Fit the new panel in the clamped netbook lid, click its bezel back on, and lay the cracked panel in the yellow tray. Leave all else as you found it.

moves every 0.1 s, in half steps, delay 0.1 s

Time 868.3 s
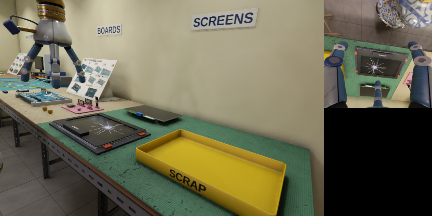C514 R428517371501600500449500586142t500418647i571541647m429541647e352448344

hold
B501497502
B505490507
B511481514
B517471521
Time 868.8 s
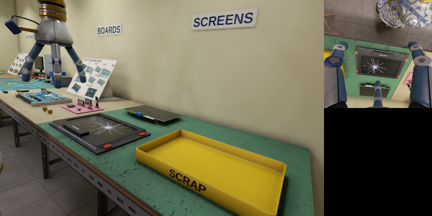C514 R429517370501600500448500586142t500418647i571541647m429541647e353448343

B522462528
B526454533
B529448538
B532444541
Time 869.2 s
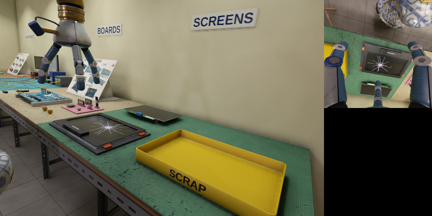C514 R443517369501600500441500581142t500418647i571541647m429541647e368448336

B535441543
B536440544
B535440544
B533443541
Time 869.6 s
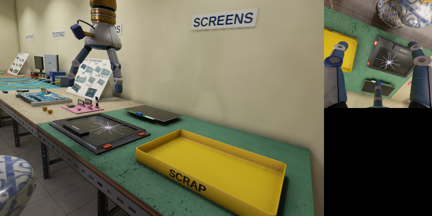C514 R464517369500600501432500573142t500418647i571541647m429541647e392448327

B531447539
B527453535
B523460530
B518468523
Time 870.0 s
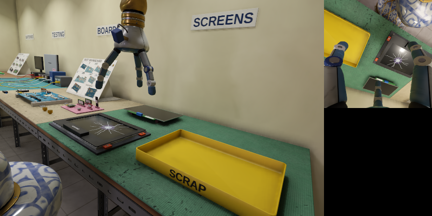C514 R481517371500600501424500565142t500418647i571541647m429541647e415448322

B513477516
B507487509
hold
hold
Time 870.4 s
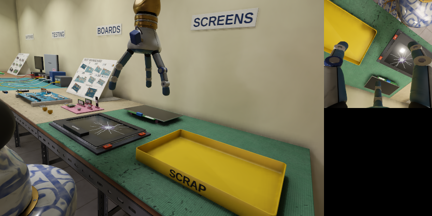C514 R487517372500600501421500562142t500418647i571541647m429541647e426448320

hold
hold
hold
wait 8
R492504502500506500500t500505500i495497500m505497500
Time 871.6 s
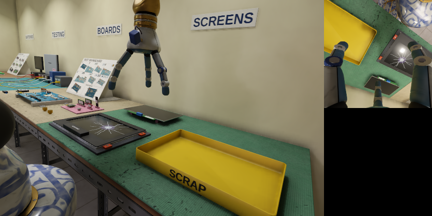C514 R487517372500600501421500562142t500418647i571541647m429541647e426448320

R482512506500516500500t500511500i491495500m509495500
R469520511502526501500t500511500i490494500m510494500
R460524515502532501500t500509499i491495499m509495499
R455526515503536499500t500507500i491495500m509495500
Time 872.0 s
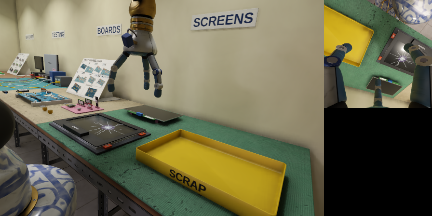C514 R484519373500600501428500570127t500428647i562536647m438536647e425448319

R455528515503536499500t500505500i490495500m510494500
R454528516502538501500t500506500i490494500m510494500
R456528517503538502500t500507500i490494500m510494500
R455528515504538500500t500508500i490494500m510494500
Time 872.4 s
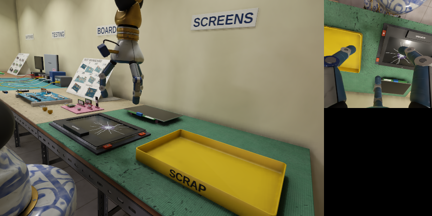C514 R474525377501600502449499586104t500436647i550529647m450529647e422448316

R455528515503536499500t500508500i490494499m510494499
R454526516502536501500t500508500i490494495m510494495
R454528516502536501500t500508500i490494490m510494490
R455528515503536502500t500509500i495497494m505497494
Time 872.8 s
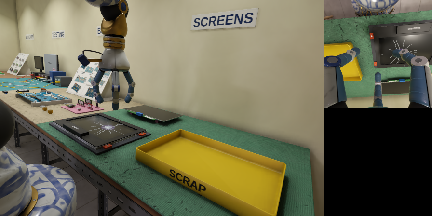C514 R465531380502600504474497596078t500447647i538522645m462522645e419448315

R455528515503536502500t500511495i496498494m504498494
R455528515503538502500t500512491
R454528516502538501500t500511493i496498498m504498498
R454528516502536501500t500513498i485491492m515492492
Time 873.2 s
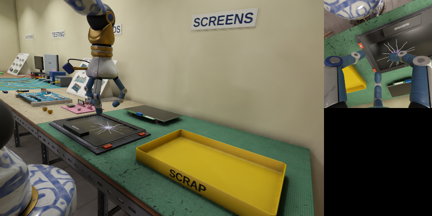C514 R456538383502600505501495600057t500460642i530518637m470517637e418448314

R455528515502536501500t500500499i500500499m500500499
R455528515504536500500t500501497i500500499m499500500
R457528516504536500500t500496497i508504503m492504503
R454528516503538502500t500498498
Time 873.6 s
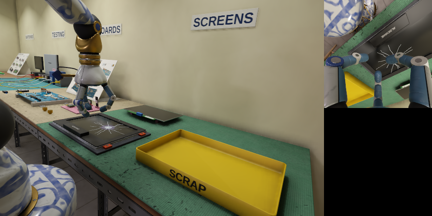C514 R447543387504600506527493596045t500467638i525515634m474515634e417448315

R454528516502538501500
R455526515502536501500t500500499
R461524513503532502500
R469518511503524502500
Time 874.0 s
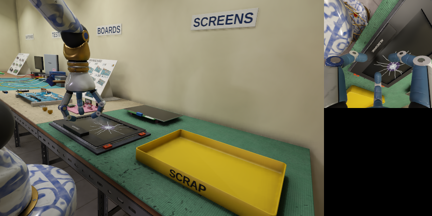C514 R437549390505600506551492585052t500465636i530517635m470517635e418448318

R480512506502516501500
R489506503502508501500
hold
R500500500500500500500
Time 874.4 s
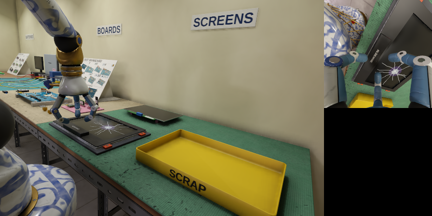C514 R433552392505600507562491578052t500466635i530517635m470517635e419448319

hold
hold
R500508500
R502520501
R502532501
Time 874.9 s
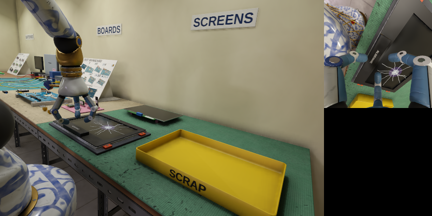C514 R433554392506600507562491578052t500466635i530517635m470517635e419448320

R503538499
R501532498
R500522500
R500510500
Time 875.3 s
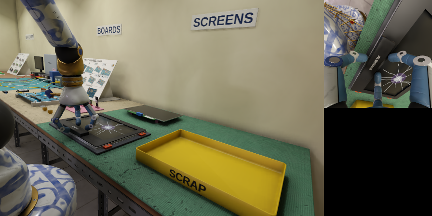C514 R433560392506600507562491578052t500466635i530517635m470517635e422448324

hold
Ri500501500
hold
Rt500502498i497499498m503499498
R500504500t500509498i493496498m508496498
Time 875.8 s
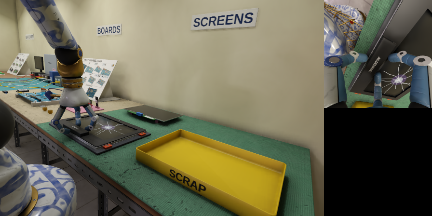C514 R433561392506600507562491578052t500466635i530517635m470517635e423448325

R500508500t500512498i490494498m511494498
Rt500506499i491495499
Rt500505496i492495494m508495494
Rt500514490i483489486m517489486
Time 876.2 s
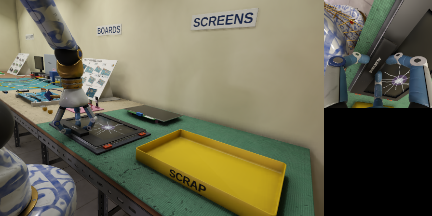C514 R433562392506600507562491578038t500471634i522513633m478514633e423448325

Rt500522486i477486479m523485479
Ri482486484m518486484
Rt500526484i485483487m515483487
Rt500527483i489482490m511482489
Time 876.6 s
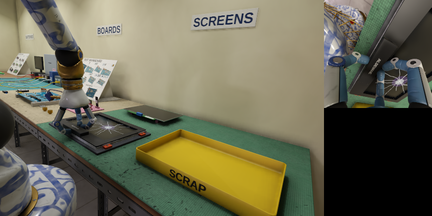C514 R433562392505600506562492578025t500472632i510513626m490513626e423448326

Rt500525484i490482490
R502496501t500523485i493483491m507483491
R500492500t500525483i492481489m509481488
R500488500t500525482i492481488m509481487
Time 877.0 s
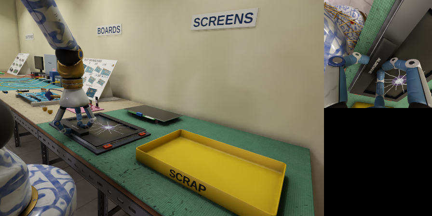C514 R433562392505600507562492578024t500472633i509513628m491513628e423448326

R500484500
R502482501m508480487
R500478500
R500468500t500526482i493480489m507480488
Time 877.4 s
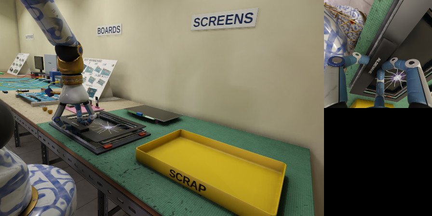C514 R433558392505600507562491578023t500472633i509513628m491513628e422448323

R500458500t500525484i486484483m515484483
R500462500
R500472500
R500486500
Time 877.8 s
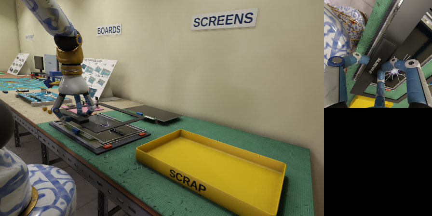C514 R433551392505600507562491578023t500472633i508513628m492513628e418448319

hold
hold
R504490500
R512480500
R537482502
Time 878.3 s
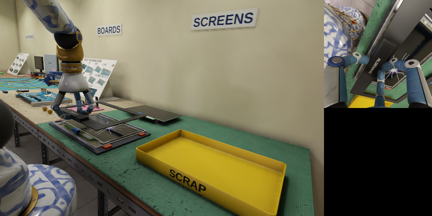C514 R433549392505600507562491578023t500472633i508513628m492513628e418448318

R563492504
R592498508499500502500
R609500507496500502500
R618502508495500504500t500525483i487484484m512483484
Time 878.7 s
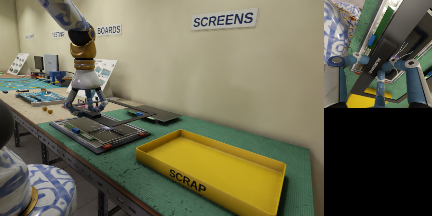C514 R445547392505600507562492578023t500472633i508513628m492513628e420448320

R621502507493500503500
R621502507492500505500
R621500507492502505500t500525484i489484486m512484485
R621502507492502505500
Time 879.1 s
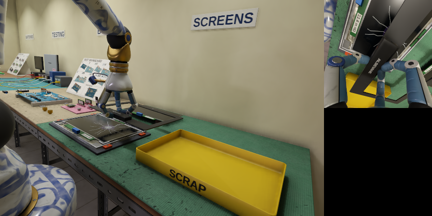C514 R469547394500600502562498578022t500472633i507513627m493513627e432449331

R621502507492500505500e584528543
R620502509492500505500
R621502507492500505500
R618502508493500503500
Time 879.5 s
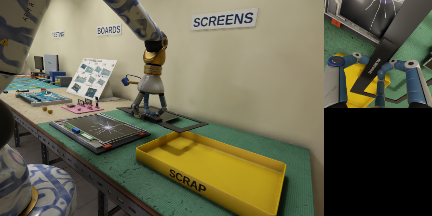C514 R494547395495600496563506578022t500472633i507513627m493513627e450455340

R618502508495500504500
R616502507
R609504507
R589506504499500497500
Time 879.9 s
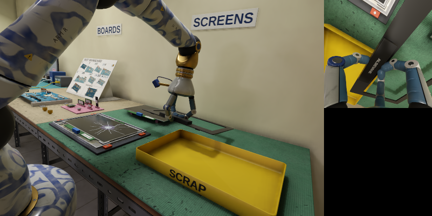C514 R518547397491599492562512577022t500472633i506513627m493513627e467466348

R566512504
R536516503
R512518503
R502512501
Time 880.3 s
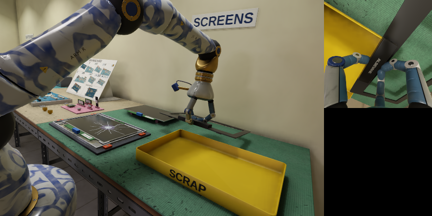C514 R533549397492599491562512577022t500472633i506513627m493513627e476476352

hold
hold
hold
hold
R498508499
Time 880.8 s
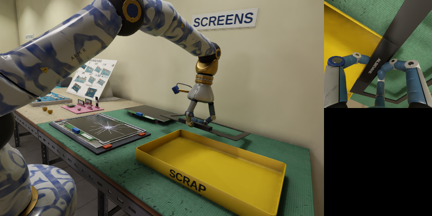C514 R533551397493599491563512577022t500472633i506513627m493513627e477476353

R495516497497498501500
R493526496494498501500
R493530496494498501500
R496526495
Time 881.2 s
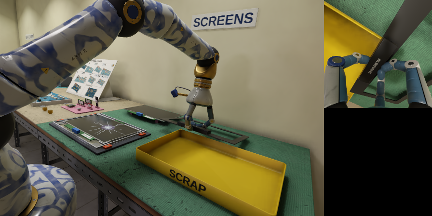C514 R532555397492599489562514577022t500472633i506513627m493513627e477477353

R498516496
hold
R498504499
hold
Rt500525483i490484488
Rt500520488i490490491m511490490
R500500500t500507496i497495497m504495497
R500496500t500499501i500499500m500499500
R500494500t500499502i501500500m499500500
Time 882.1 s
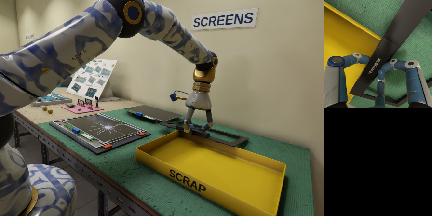C514 R532557396492599488561514578023t500472633i507513627m493513627e477477354

R498494499t500499503i502501500m498501500
R498494499i502501500m498501500
R500494500t500497505i508503501m492503501
Rt500493505i515504504m483504504
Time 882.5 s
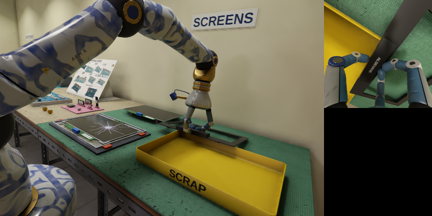C514 R532556396492599488561514578026t500470636i508514627m491514628e477477353

R500498500t500493504i516503505m484503505
Rt500497500i512501505m488501504
Rt500499498i507500503
Rt500502496i504499502m497499501
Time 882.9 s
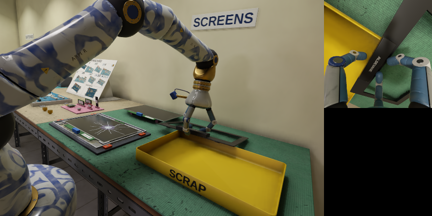C514 R532556396492599488561514578049t500463641i524517632m475517632e477477353

Rt500502496
R500496500t500503496m499500501
R500486500t500502497
R496476500
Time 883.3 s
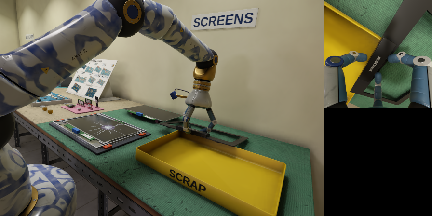C514 R532555396492599488561514578050t500466636i528516634m472516633e477477353

R479468499t500501499
R456466499t500503498i498499499m502498499
R424474497t500505498i496498499m504497499
R401488497501500498500
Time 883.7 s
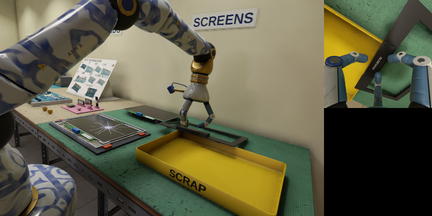C514 R527550396492599488561514578049t500468634i528516634m472516634e473472352

R387496496i496498499m504498499
R383498495503500499500
R383498495504500498500
R383498495507500497500t500502500
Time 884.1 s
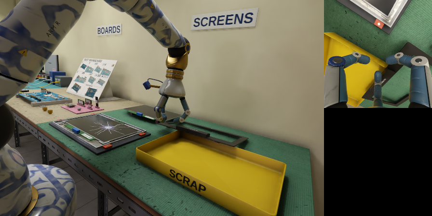C514 R505549395494599490562512578039t500472632i523514633m476514633e458460346

R383498495507500497500t500505499i496497498m504497498
R383496495506500499500t500502499i498499499m502499499
R381496494506500499500t500500501i501500501m500500501
R381498494506502499500t500499501
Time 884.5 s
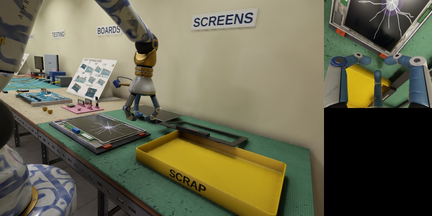C514 R481549394497600494562506578032t500475632i521512631m479512631e442452338

R381498494506502499500
R382500497506500499500
R383506498
R389512497503500499500
